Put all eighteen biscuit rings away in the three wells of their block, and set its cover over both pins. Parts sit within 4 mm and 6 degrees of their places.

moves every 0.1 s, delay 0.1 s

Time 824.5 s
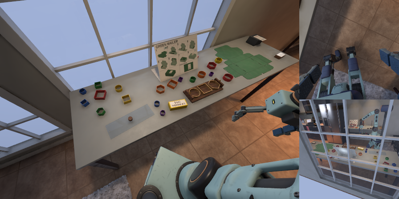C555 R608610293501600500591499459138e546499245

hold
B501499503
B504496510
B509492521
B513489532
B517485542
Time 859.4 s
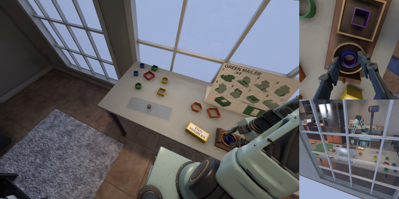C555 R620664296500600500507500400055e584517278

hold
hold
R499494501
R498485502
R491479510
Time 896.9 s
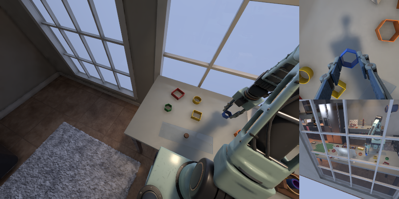C555 R627649326507600503540500408040e574517287

R537500460500504500500
R537500460499505500500
R537500460499505499500
R537500460500505499500
R537500460500505500500
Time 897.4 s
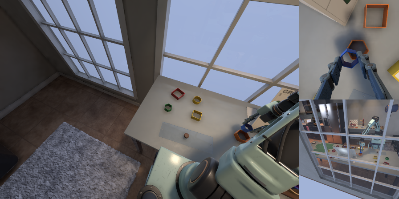C555 R648649304507600502532500405040e585518279

R537500461500505500500
R537500461500504499500
R537500460500504499500
R537500459500505499500
R538500459500505500500
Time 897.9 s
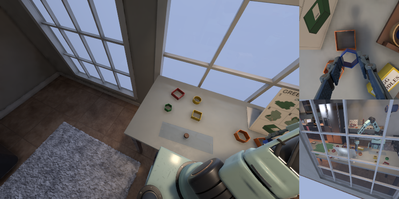C555 R668649283507600502523500403040e597523271

R538500460500505500500
R537500461500505499500
R537500460499505499500
R536500461500504499500
R534501463500504499500
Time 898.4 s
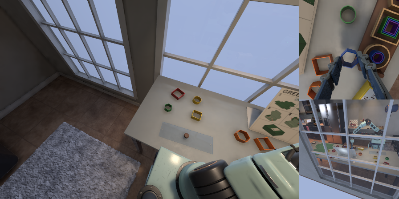C555 R688649261507600501515500401040e610532262

R530501468500505499500
R522502476500504499500
R515503483500503499500
R508502491
hold
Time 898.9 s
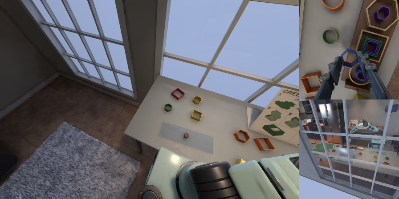C555 R699650249507600501508500400040e617539256

R500500501499500500500
hold
hold
hold
B498497500
B496490500
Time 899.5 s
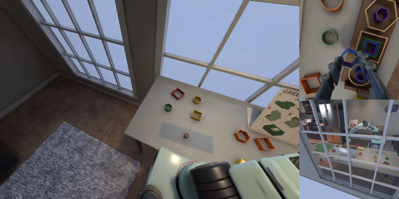C555 R699650249507600500508499400040e617539256

B493483499
R501501499501500501500 B490476499
B487472499
B486468499
B485466499
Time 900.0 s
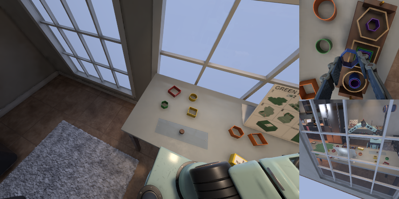C555 R699650249507600501508500400040e618540255

B485466499
B486469499
B488472499
B490476499
B492482499
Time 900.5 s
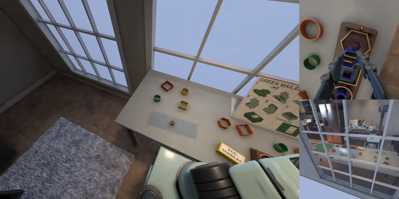C555 R699651249507600501508500400040e618540255

B495488500
hold
hold
hold
hold
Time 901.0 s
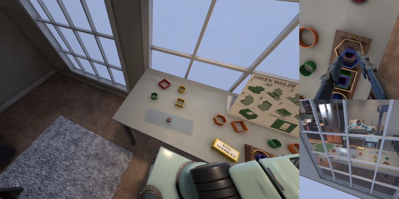C555 R699650249507600501508500400040e617540256

hold
hold
R501504500
R501508499
R501513499500499500500
R501515499
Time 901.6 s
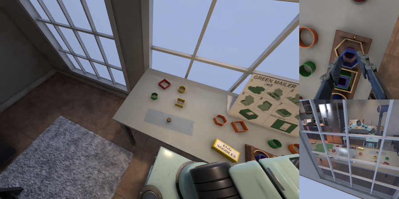C555 R699653249506600501509500400040e618541256

R501516500
R500515500
R500514500
R500513500
R500511500
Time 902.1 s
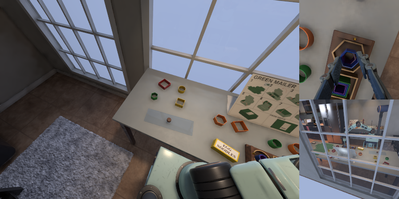C555 R700661249506600501509500400040e621546256

R500507500
R500503500
hold
hold
R500501500500500500525
hold
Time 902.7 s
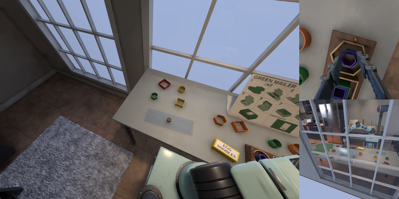C555 R700664249507600501509500400040e621547256

hold
hold
hold
hold
R500494500
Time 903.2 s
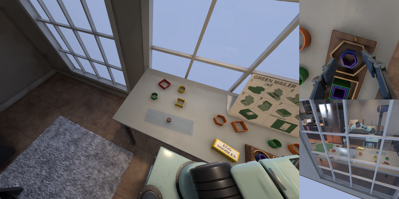C555 R700664249507600501509500400066e621547256

R500484500500500501500
R498481509500499501500
R495488523500499502500
R491496537500498502500
R490499547499498502500
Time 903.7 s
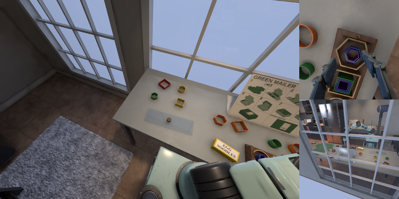C555 R698658255505600501510500401066e619543260

R488499551499499502500
R488500554500499502500
R489502552500499502500
R490505546500498502500
R491508536
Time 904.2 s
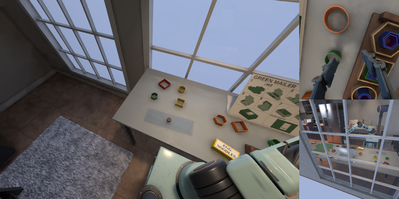C555 R692658283501600500513500401066e615545274

R494510524500499501500
R497508514
R499504506
hold
hold
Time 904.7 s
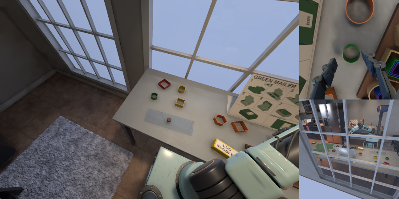C555 R689661292500600500515500401066e615547278

hold
R501505497
R502509496
R502512496
R501512498
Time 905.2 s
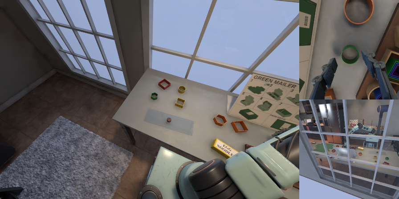C555 R690664291500600500514500401066e616549277

R500510499
R500506500
hold
R500501500
hold
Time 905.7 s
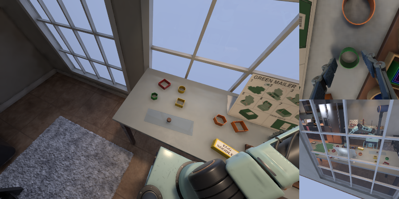C555 R690668291500600500515500401066e617551277

hold
R500500500500500500473
hold
hold
hold
hold
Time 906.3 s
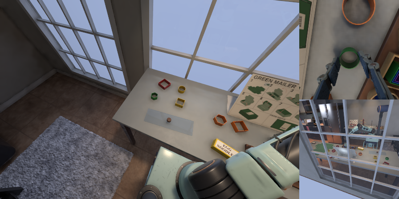C555 R690668291500600500515500401049e617551277

hold
R500498500
R500490500
R498480499500501500500
R489472494500502500500
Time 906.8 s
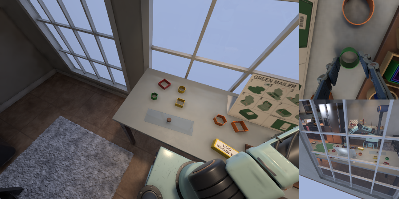C555 R690663291500600500514500401048e616548277

R479470488500502501500
R468476481500502501500
R460486477500502501500
R456495475500502501500
R455498475500503501500
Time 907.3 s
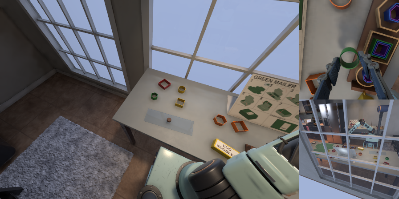C555 R672653280500600501510501401048e604529272

R459500476499503501500
R465501480499502501500
R474502485
R482503489500501501500
R491502494
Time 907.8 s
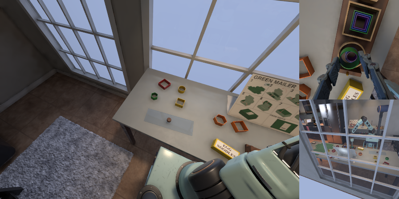C555 R655654271500600501506501400048e596520267

hold
hold
hold
R501503500
R501506500
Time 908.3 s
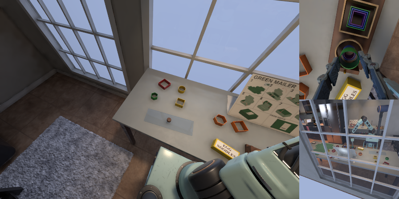C555 R655655270499600500506500400048e596520267

R501510500
R500513500
R500515500
R500515500
R500513500
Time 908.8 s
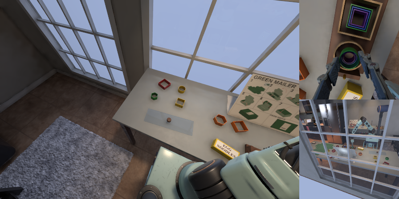C555 R655662270499600500506500400048e600524268

R500509500500501499500
hold
R499501500500500500500
hold
hold
R501500500500500500526
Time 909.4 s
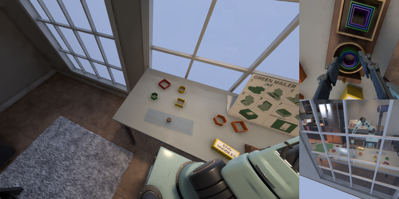C555 R655664270499600500506500400048e601525268

hold
hold
hold
hold
hold
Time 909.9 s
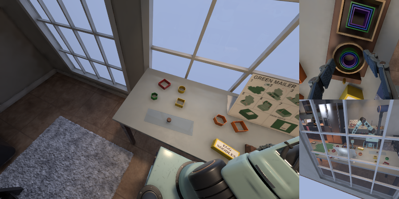C555 R655664270500600500506500400075e601525268

R500499500
R499490501500497500500
R497481503500494500500
R487479512500492500500
R476482523500491500500
R467490532500490500500
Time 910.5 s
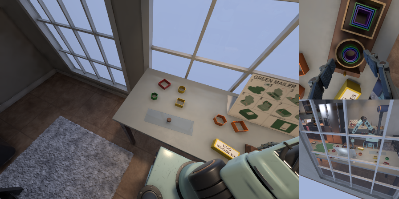C555 R651657274500600501515501401075e593519269

R464496536500490500500
R462500538500490500500
R463500537500490500500
R462500537500490501500
R462500537500490501500
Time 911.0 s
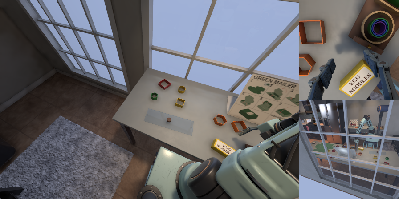C555 R631655293500600500533500406075e581514275

R461500537500490501500
R462500537500490500500
R463500536500491500500
R463500537500490500500
R463499537500490501500
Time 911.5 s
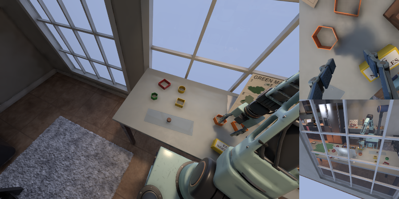C555 R610655313500600500550500413075e570513283

R463499537501491501500
R463500537501490500500
R462500537500490500500
R463500537500490501500
R463500536500490501500
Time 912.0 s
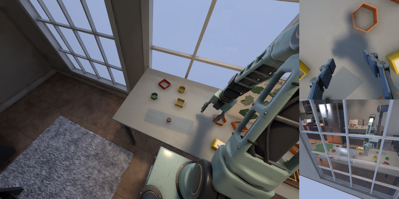C555 R590654334500600500565499424075e561514290

R463500536501490500500
R463501537501490500500
R463502537501490501500
R463504537500490501500
R467508533500491500500
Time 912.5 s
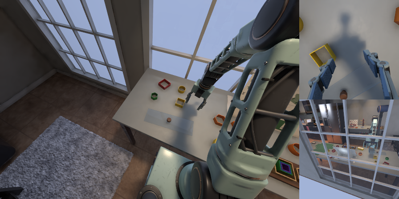C555 R569655354500600500579500438075e553519300

R471511528501491500500
R479512520501492500500
R488512512501493500500
R495508506
hold
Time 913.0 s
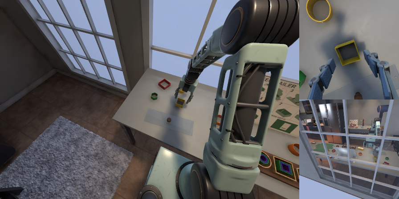C555 R557661365500600500587500450075e549525307

hold
hold
R501505500500497500500
R502510500500495500500
R502512500500496500500
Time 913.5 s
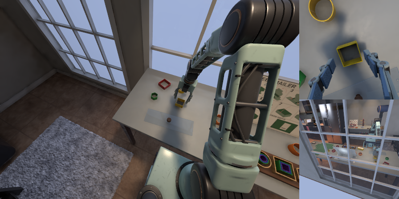C555 R558663365500600500588500453075e550527308

R501512500500497500500
R500510500
R500507500
hold
hold
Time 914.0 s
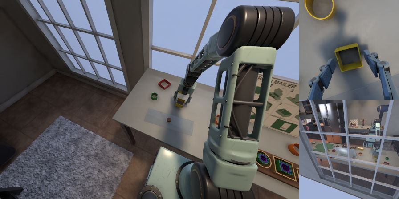C555 R558668365500600500590500456075e551529311

hold
R501500500500500500473
hold
hold
hold
hold
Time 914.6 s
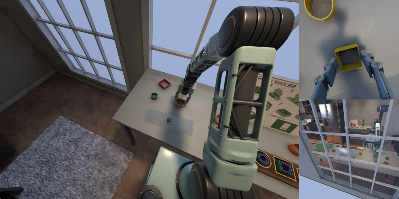C555 R558668365500600500590500456057e551529311

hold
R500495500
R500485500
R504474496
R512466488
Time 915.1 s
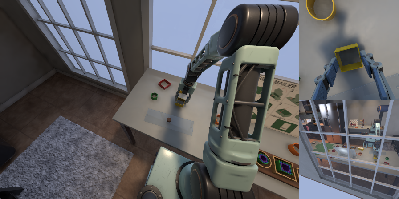C555 R559661365500600500590500456057e551525307

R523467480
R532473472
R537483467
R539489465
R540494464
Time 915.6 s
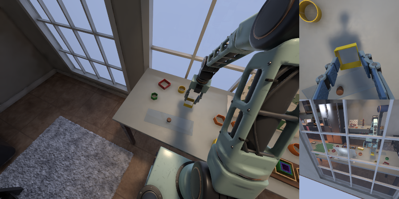C555 R574649351500600501590500456048e558514292

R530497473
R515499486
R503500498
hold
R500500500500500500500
